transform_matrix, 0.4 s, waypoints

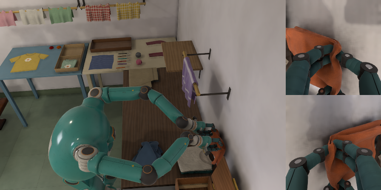R 791 -127 1017, 85 10 -52, -52 -1 -85, 3, tips 0 -13 146, 12 7 147, -12 7 146. L 783 -20 1018, 85 8 -52, 52 1 85, 2, tips 0 11 144, 12 -7 146, -12 -9 145. Base. Camera 376 -932 2170, 0 74 -67, 100 -4 -5
right matrix: 0.089 -0.519 0.850 0.791 -0.995 -0.009 0.098 -0.127 -0.043 -0.854 -0.518 1.017; gripper: 0.003; thumb: 0.000 -0.013 0.146; index: 0.012 0.007 0.147; middle: -0.012 0.007 0.146
left matrix: -0.074 0.522 0.850 0.783 0.997 0.006 0.083 -0.020 0.038 0.853 -0.521 1.018; gripper: 0.002; thumb: 0.000 0.011 0.144; index: 0.012 -0.007 0.146; middle: -0.012 -0.009 0.145
base: 0.000 0.000 0.000

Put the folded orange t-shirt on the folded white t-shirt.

right matrix: 0.081 -0.540 0.838 0.788 -0.996 -0.008 0.092 -0.127 -0.043 -0.842 -0.538 0.981; gripper: 0.000; thumb: 0.000 0.004 0.138; index: 0.012 -0.006 0.141; middle: -0.012 -0.005 0.141
left matrix: -0.065 0.542 0.838 0.781 0.997 0.003 0.076 -0.020 0.038 0.841 -0.540 0.981; gripper: 0.000; thumb: 0.000 -0.002 0.138; index: 0.012 0.004 0.141; middle: -0.012 0.001 0.141
